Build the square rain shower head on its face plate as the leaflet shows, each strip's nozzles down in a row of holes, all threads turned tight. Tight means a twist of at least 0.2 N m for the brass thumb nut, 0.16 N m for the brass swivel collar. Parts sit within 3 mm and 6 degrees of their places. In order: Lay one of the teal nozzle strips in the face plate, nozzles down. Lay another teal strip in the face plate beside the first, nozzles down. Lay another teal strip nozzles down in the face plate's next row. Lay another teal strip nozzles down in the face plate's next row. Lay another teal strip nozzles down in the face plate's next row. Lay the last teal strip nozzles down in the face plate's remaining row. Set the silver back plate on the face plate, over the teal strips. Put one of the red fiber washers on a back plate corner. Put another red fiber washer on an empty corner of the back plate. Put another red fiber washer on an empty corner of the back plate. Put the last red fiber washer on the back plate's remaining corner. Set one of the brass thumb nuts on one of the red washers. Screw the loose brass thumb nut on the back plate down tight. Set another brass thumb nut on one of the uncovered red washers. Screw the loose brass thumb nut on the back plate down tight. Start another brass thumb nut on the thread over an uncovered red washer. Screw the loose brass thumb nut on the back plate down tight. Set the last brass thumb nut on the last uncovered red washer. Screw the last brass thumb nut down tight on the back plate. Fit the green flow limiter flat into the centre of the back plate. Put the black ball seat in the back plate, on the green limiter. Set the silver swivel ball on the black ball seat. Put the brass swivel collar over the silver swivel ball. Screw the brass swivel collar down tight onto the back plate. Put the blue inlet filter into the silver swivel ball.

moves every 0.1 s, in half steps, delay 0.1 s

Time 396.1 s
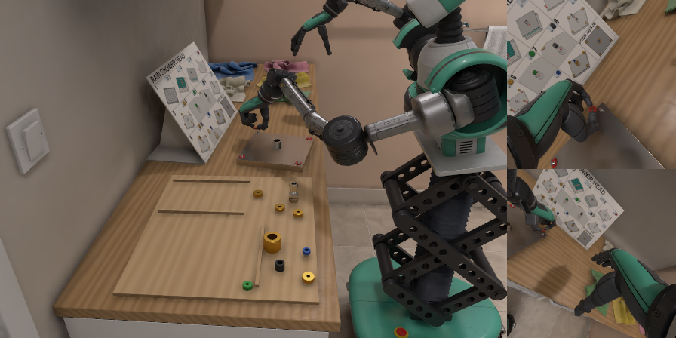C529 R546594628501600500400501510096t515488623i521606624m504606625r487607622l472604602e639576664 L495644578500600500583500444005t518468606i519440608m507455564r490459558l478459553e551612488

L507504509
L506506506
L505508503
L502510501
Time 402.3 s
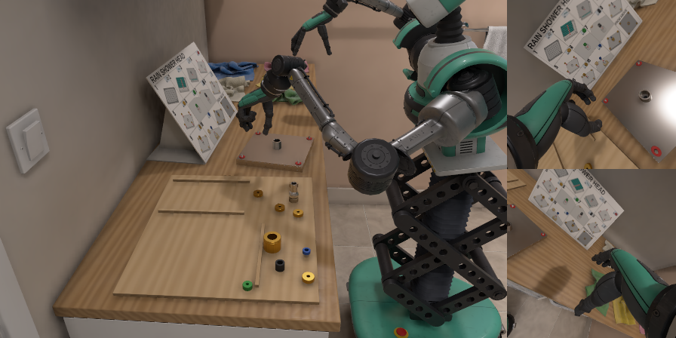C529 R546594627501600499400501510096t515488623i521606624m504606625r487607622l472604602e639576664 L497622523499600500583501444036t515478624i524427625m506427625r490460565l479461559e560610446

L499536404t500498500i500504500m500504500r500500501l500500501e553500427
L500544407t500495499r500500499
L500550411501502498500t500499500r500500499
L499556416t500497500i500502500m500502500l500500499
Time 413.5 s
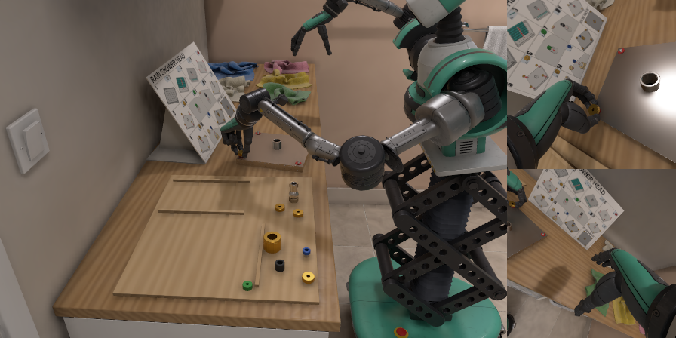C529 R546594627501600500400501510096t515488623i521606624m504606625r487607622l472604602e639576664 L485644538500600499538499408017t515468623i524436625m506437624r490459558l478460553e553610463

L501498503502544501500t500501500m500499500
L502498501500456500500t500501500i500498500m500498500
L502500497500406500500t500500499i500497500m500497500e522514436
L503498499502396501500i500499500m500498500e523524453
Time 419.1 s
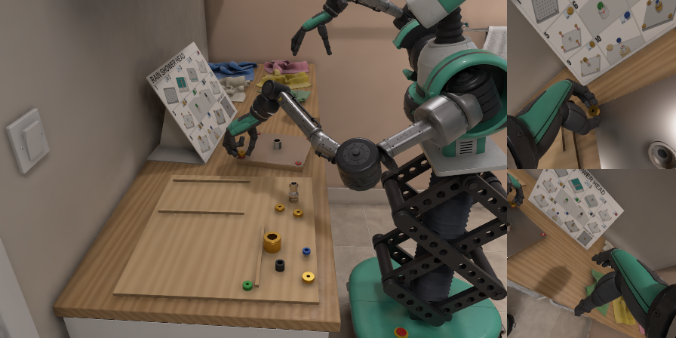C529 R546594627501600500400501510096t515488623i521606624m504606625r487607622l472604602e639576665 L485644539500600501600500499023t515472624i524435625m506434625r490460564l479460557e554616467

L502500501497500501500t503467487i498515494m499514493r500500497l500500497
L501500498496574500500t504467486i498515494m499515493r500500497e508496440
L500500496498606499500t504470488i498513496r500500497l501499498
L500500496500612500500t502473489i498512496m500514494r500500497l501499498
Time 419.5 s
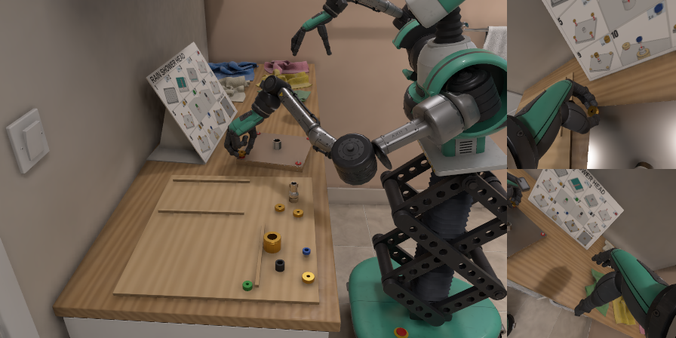C529 R546594628501600500400501510096t515488623i521606624m504606625r487607622l472604602e639576664 L485644539500600500600500497015t516468623i523440624m505437624r490460563l479461556e554616465

L500500496500610500500t501476491i498511497m500513495l501499498
L498500496500610500500t499480493i499509497m500510497r500500497l500500498
L497500498502608501500t498484495i499507498m500508498l500500498
L495500497502606501500t498489497i499505499m500505498
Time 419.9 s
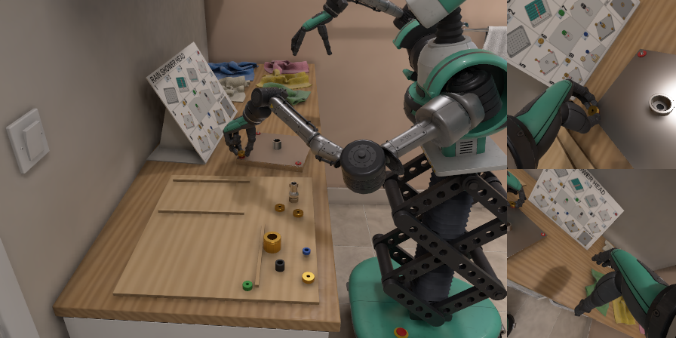C529 R546594628500600500400501510096t515488623i521606624m504606625r487607622l472604602e639576664 L486644539500600499565499424015t517469624i523439625m505437625r490460559l479460554e555613460

L495500497500608500500t500496499i499501500m500501499r500500501l500500501
L494500499503590499500t500499500i500499500m500499500
L496500500503510499500t500500499m500499500
L500500500500432500500t499501500i500499500m500498500
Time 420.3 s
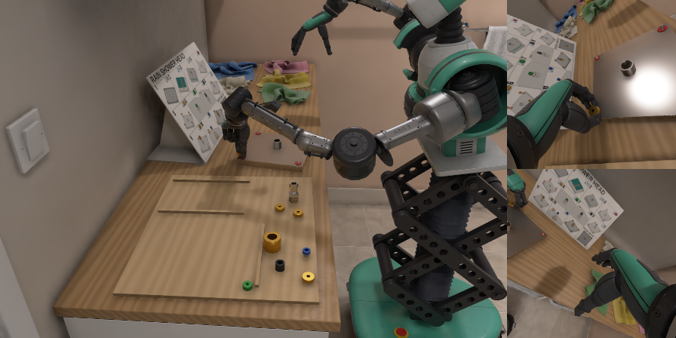C529 R546594628501600500400501510096t515488623i521606624m504606625r487607622l472604602e639576664 L485644539500600500506500400019t519471624i524437625m505437625r490460560l478460554e552610467

L503500499500400500500t499500499i500498500m500497500
L503498499503396499500m500499500e518508459
L503500502503394499500i499500499
L501500503500392500500
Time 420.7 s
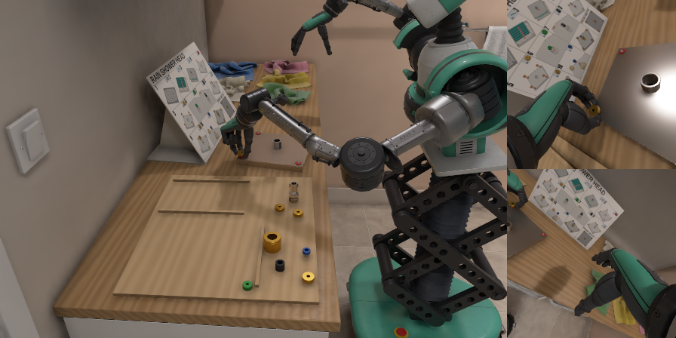C529 R546594627501600500400501510096t515488623i521606624m504606625r487607622l472604602e639576664 L485644538500600500571500430022t517472623i524434625m505434625r490460560l478460554e556613458

L500500504500390500500
L499500502500388500500t498500501i501501501m501501501r500500506l500501506
L499500502498388499500t498495499i500501500m501502499l501501505
L499498502498404499500t500479494i499509498m500510497r500499502l501500502e484494581
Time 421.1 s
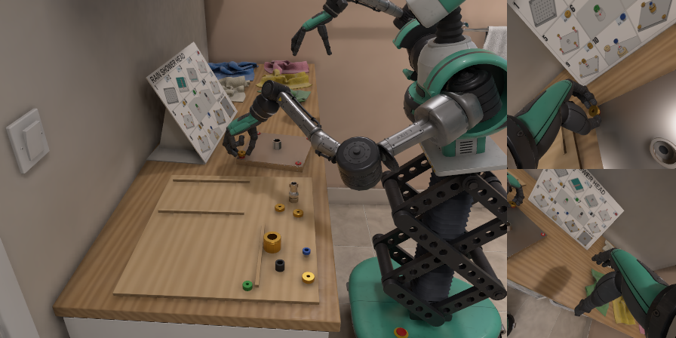C529 R546594627501600500400501510096t515488623i521606624m504606625r487607622l472604602e639576665 L485644538500600501600500505022t516472624i523435625m506435625r490460563l478461557e553615470

L501500503498482499500t504465485i498516494m499516492r500500497l501500497
L500500500498564499500t505465485m499516493l501500497
L499500497498602499500t505468486r500500497l500500498
L499500497500610500500t503471488i498512496m500513495r500500497l500500498e514490429
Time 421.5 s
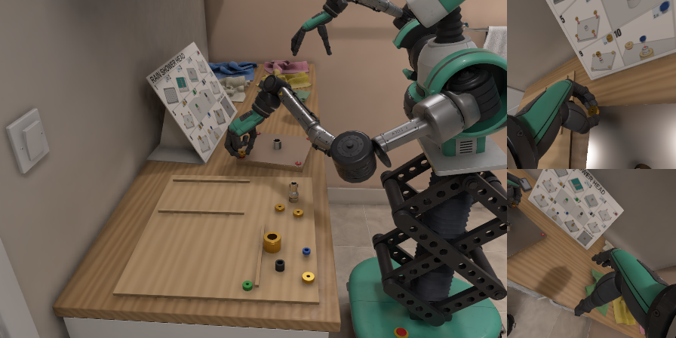C529 R546594628501600500400501510096t515488623i521606624m504606625r487607622l472604602e639576664 L485644539500600500600500501015t516469623i524438624m505438624r491460562l479461556e554615466

L500500500500612500500t501475491i498510497m500511496l500500498
L500500500500612500500t500480493i499508498m501509497r500500497l500499498
L498500499501608498500t499484495i499506498m501507497l500499498
L497500498501606498500t499489497i499505499m501505498
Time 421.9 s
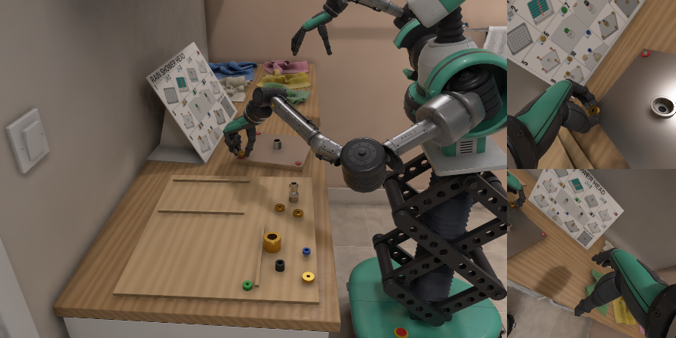C529 R546594627501600500400501510096t515488623i521606624m504606625r487607622l472604602e639576664 L485644538500600499568499427016t517469624i524437625m506438625r491460559l479460553e555612459

L497500501503608499500t500495499i499502499m499502499r500500501l500501500
L497500501503600499500t500499500i499500500m499500500l500501501
L499500502503528499500t500500499i500499500m499499500
L500500500500442500500t499501499i500498500m500498500
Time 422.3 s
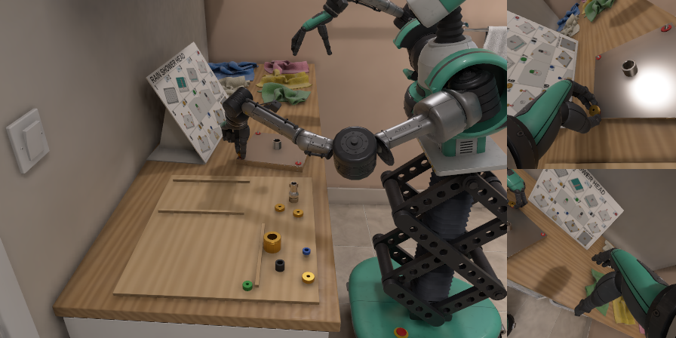C529 R546594628501600500400501510096t515488623i521606624m504606625r487607622l472604602e639576664 L485644539500600500505500400019t518471624i523436625m505437625r491460559l478461553e551609467

L501500498500402500500t499500499i500497500m500497500
L504498500503396499500t499501500e522528464
L503498502503394499500t500501500
L501500503500390500500t500502500m500499500r500500502l501500502
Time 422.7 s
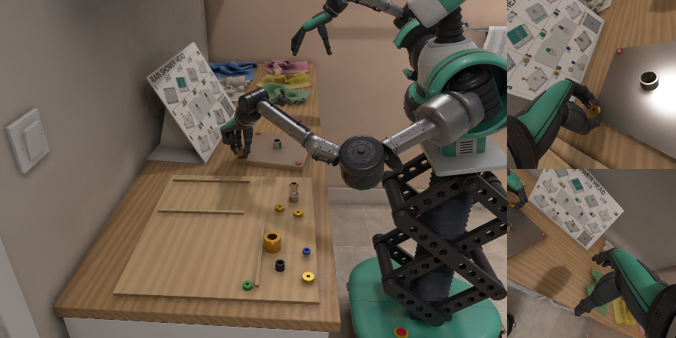C529 R546594627501600500400501510096t515488623i521606624m504606625r487607622l472604602e639576664 L485644538500600500568500427023t516472624i523434625m505435625r491460559l478461554e556614459

L499500502500390500500t499501500l500500502
L499500502500390500500t499500501i501500501m501500501r499500506l500500506
L499500502498390499500t499497501i501503501m501503501
L499498502498394499500i501504500
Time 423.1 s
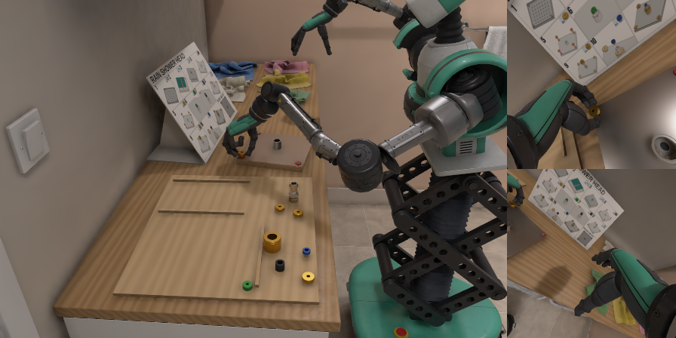C529 R546594627501600500400501510096t515488623i521606624m504606625r487607622l472604602e639576665 L485644539500600501600500500025t516473624i524433626m506434625r490460564l479461558e554616470

L502498501498462499500i500502499m500501499
L502500501497550498500t501491497i499504498m500503498r500499499l501500498
L502502497497598498500t501489497m500505498r500500497e510494425
L501500494500610500500t500487496i499505499m500506498l501500497
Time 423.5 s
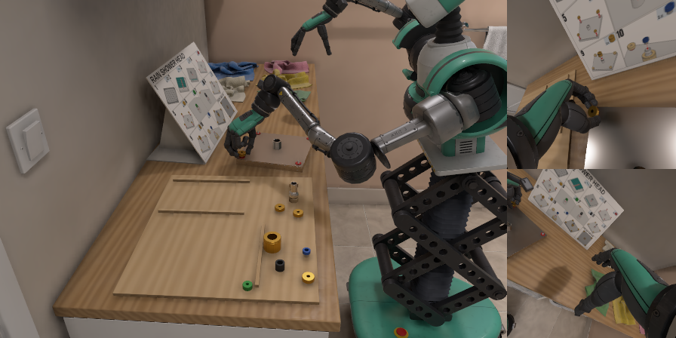C529 R546594628501600499400501510096t515488623i521606624m504606625r487607622l472604602e639576665 L485644539500600500600500505019t516470624i523438624m506436625r490460565l479461559e554616467

L500498496500610500500t500481493i499508497m500510496r500500497l501500497
L499498497500610500500t499480493i499510497m500511496r500500497
L497498498500610500500l500500498
L497498498503606499500t499482494m499510496r500500498l500500498
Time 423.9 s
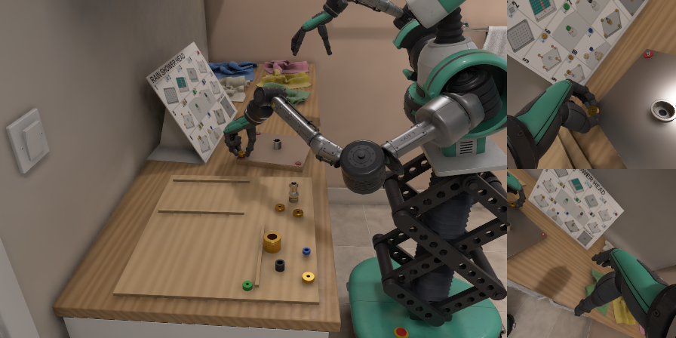C529 R546594628501600500400501510096t515488623i521606624m504606625r487607622l472604602e639576664 L485644539500600498571499430016t517469624i524438624m506436625r490460561l479461556e555614460

L497498498503606499500t499492498i499503499m500504499r500500499l500500499
L496498500503606499500t500500499i500499500m500499500r500500501l500500501
L496498500503546499500t500501500i500499500m500498500
L498498499501458498500t499501500i500498500m500498500
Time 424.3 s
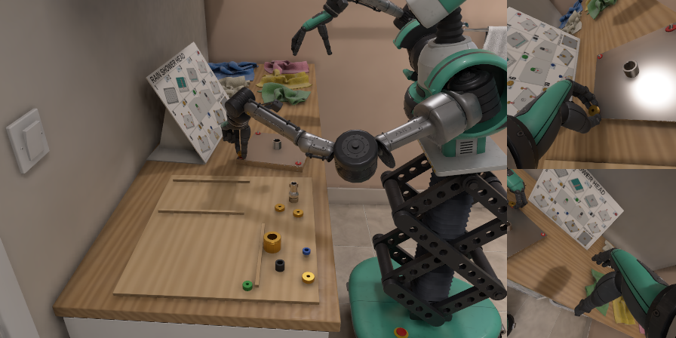C529 R546594627500600500400500510096t515488623i521606624m504606625r487607622l472604602e639576665 L485644538500600499510499400018t519470624i524437625m506436625r490460560l479461555e551610467

L501498498500408500500m500498500
L504498500500396500500
L505500503501394498500
L502500504503392499500
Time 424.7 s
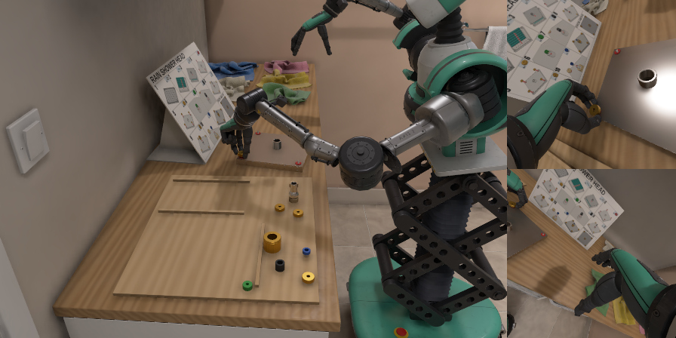C529 R546594627501600500400501510096t515488623i521606624m504606625r487607622l472604602e639576664 L485644538500600499565499424022t518471624i524435625m506434625r490460561l478461556e555614459

L501500503500390500500
L499500502498390499500t498501500i499498500r500500503l501500502e485500552
L499500502498390499500r500500505l500500504
L499498502498388499500t499486496i499505499m500506498r500499503l500500502
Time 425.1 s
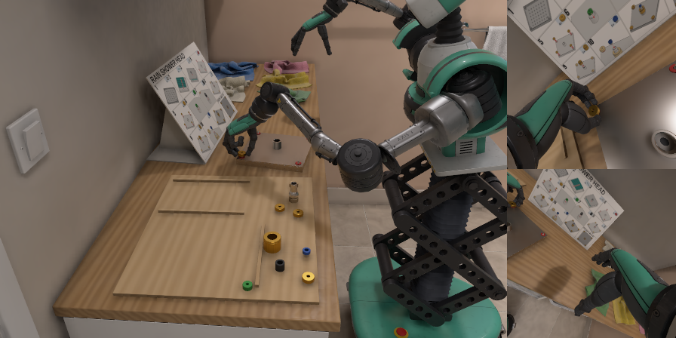C529 R546594627501600500400501510096t515488623i521606624m504606625r487607622l472604602e639576665 L485644538500600501600500496023t516472624i524434625m506434625r490460563l479461557e553615468

L501500503498416499500t502471490i498514497m499513495r500499498l500499499
L501500503497462501500t505461482i498519494m499518492r500500497
Lt506464483i498515494r500500497l501499497
Lt506467485i498514495m500515493r500500497
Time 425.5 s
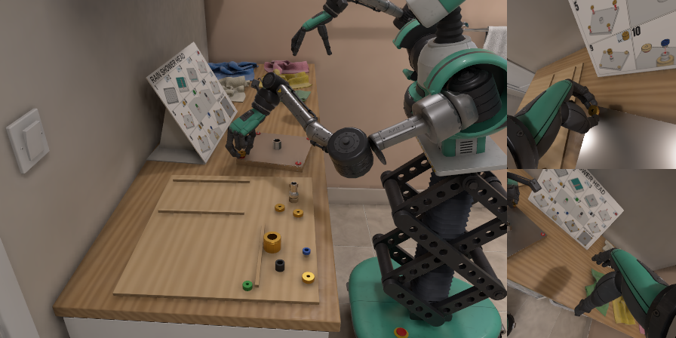C529 R546594628501600500400501510096t515488623i521606624m504606625r487607622l472604602e639576665 L485644539499600500590501543015t514468623i523438624m506437624r490460563l479460557e552615478

Lt505472489i498511496m500513495l501499498
L498498499499528497500t504477491i499509497m500510496r500500497l500500498
L498500499499574497500t504481493i499506498m500508497l500500498e507498434
L501500498498602499500t503485495i499504499m500506498r500499497l500500498
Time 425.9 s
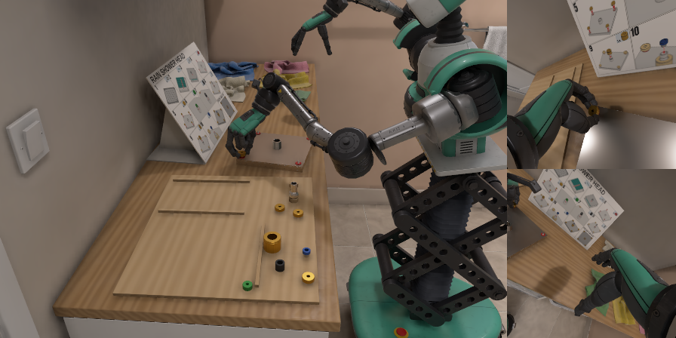C529 R546594628501600500400501510096t515488623i521606624m504606625r487607622l472604602e639576664 L485644539500600500596500528016t514469624i523438624m506437624r490460559l479459554e553615471

L501500498500610500500t502487497i499503500m500504499l500499498
L502500501501612498500t500489497
L502500501501612498500r499499499l500499498
L500500500500610500500t500490497i500505498m500504498
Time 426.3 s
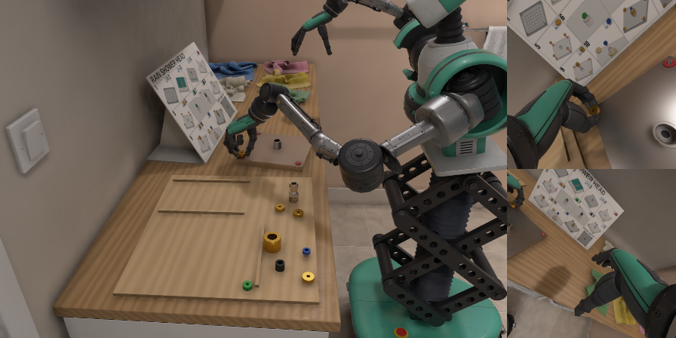C529 R546594627501600500400501510096t515488623i521606624m504606625r487607622l472604602e639576664 L485644538500600499586499449017t516468624i523436625m506436625r490459557l478458552e555614459

L501500498502606501500t500492497i500504498r500499499
L501500498503606499500t500496499i500502499m500502499
L498500499500608500500t500500501i499500500m500500501r500501500l500500501
L500498500502560501500t500501500i499499500m500499500r500501501
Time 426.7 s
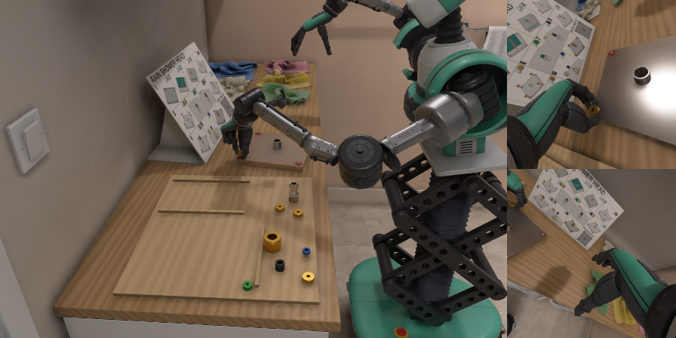C529 R546594627501600500400501510096t515488623i521606624m504606625r487607622l472604602e639576664 L485644538500600499523499403018t515469624i524436625m506436625r490458556l478458551e552610466

L500500500502474501500t500501500i500498501m500498500
L499500497500414500500t500501500i500497501m500497500
L503500499500396500500i500498500m500498500e520510447
L502498501500394500500t500501500
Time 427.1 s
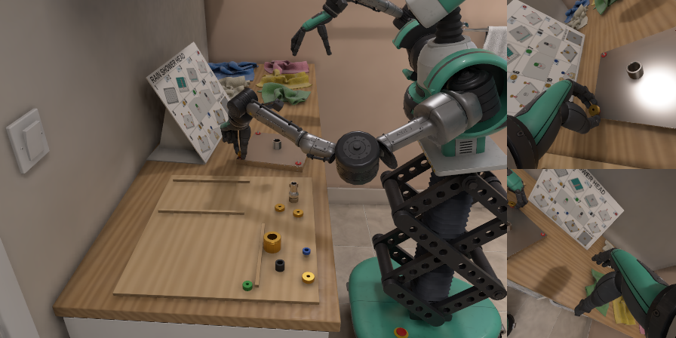C529 R546594627501600500400501510096t515488623i521606624m504606625r487607622l472604602e639576664 L485644538500600499546499411023t515471624i523433626m506433625r490459557l478458552e555612459

L501498503500396500500
L501500503500394500500r500500501l500501501
L501500503500392500500t500501500r500500502
L499498502500390500500t500497500i501503500m500503500r500501509l501503508
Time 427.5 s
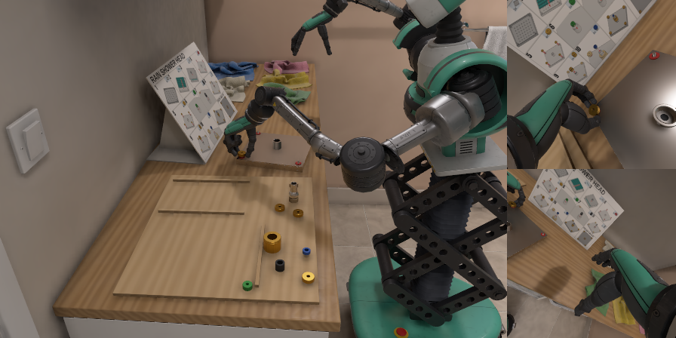C529 R546594628501600500400501510096t515488623i521606624m504606625r487607622l472604602e639576665 L485644538501600500596499470024t515472624i523433625m506433625r490459558l478459552e554614462

L499498502497390501500i501504500m500504500
L499498502497424501500t499500500i500501500m500501500e487494564
L500498500497508501500t500493498i499501499m500501499r500500501l500500501
L501500498498578499500t502484495i499505498m500505497r500500497l500499498
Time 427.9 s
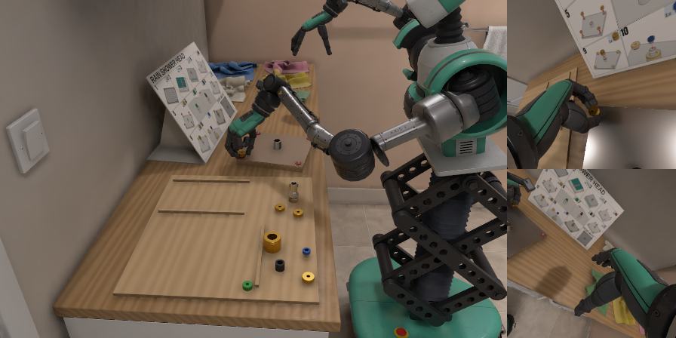C529 R546594628501600500400501510096t515488623i521606624m504606625r487607622l472604602e639576664 L485644539500600501595500530021t515472624i524435625m506435625r490460566l479461560e552614472

L503500495500606500500t503476491i499510497m500510496l501500497
L500498496500612500500t502473489i499512496m500512495r500500497l501499497e515490432
L499500497500612500500r500500497l501499497
L498498499502610501500t500475490i498513496m499513495r500500497
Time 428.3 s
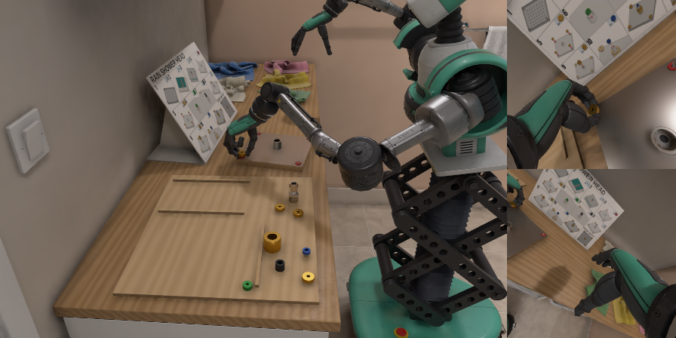C529 R546594627501600500400501510096t515488623i521606624m504606625r487607622l472604602e639576664 L486644538501600499589499455016t517467623i524436624m506436624r490460563l479460556e555612458

L498498499502608501500t500477491i498512496m499512495r500500497l500500498
L497498498502608501500t500484495i499508498m500508497r500500499l500500499
L497498498502610501500t500496499i500502500m501501500r500500501l500500501
L497498501503584499500t500501500i500499500m501499500
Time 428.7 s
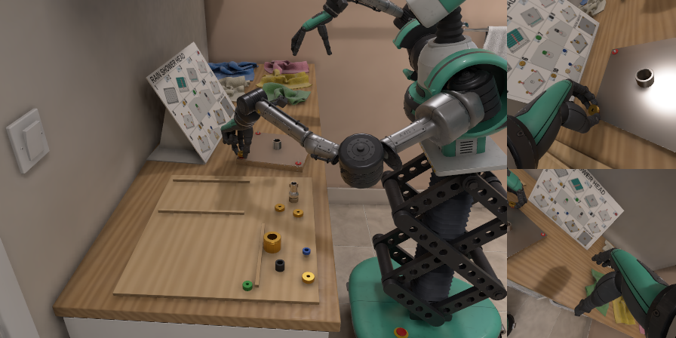C529 R546594627501600500400501510096t515488623i521606624m504606625r487607622l472604602e639576664 L485644538500600499529499404016t517468623i524436625m506436624r490460560l479460554e552609464

L499498502503502499500i500498500m500498500
L500498500500426500500
L504500498500398500500t499499499m500499500e526526445
L504498500502396501500m500501500
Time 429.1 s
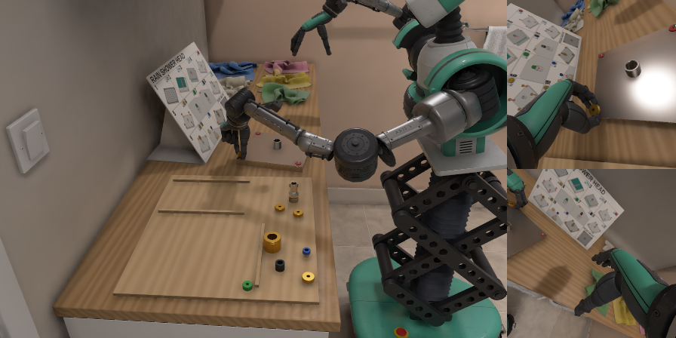C529 R546594627501600500400501510096t515488623i521606624m504606625r487607622l472604602e639576664 L485644538500600499541499409021t517470624i524434625m506434624r490460561l479460555e554611459

L502498504502394501500e510520495
L500500504501390498500i499501499
L499500502501388498500
L499498502500390500500t499504501i499501501m500498501r500500505l500501504
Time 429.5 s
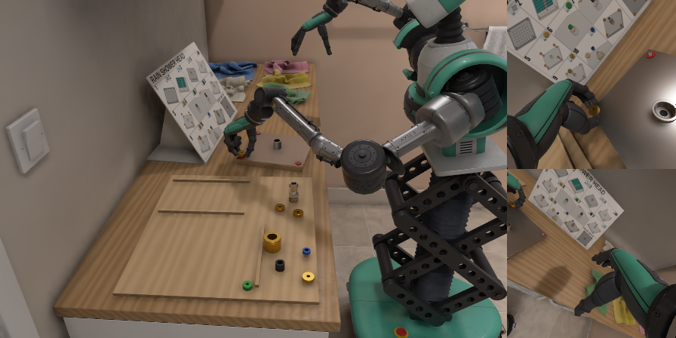C529 R546594628501600500400501510096t515488623i521606624m504606625r487607622l472604602e639576665 L485644538501600500594500466021t516470623i524434624m506435624r490460561l479460555e555615462

L499498502498390499500i500501501
L499500502498410499500i500502501
L501500503497490501500t500492499i500503499m500504499e496494511
L503502499496568500500t502476493i499510497m500512496r500500498l500500498
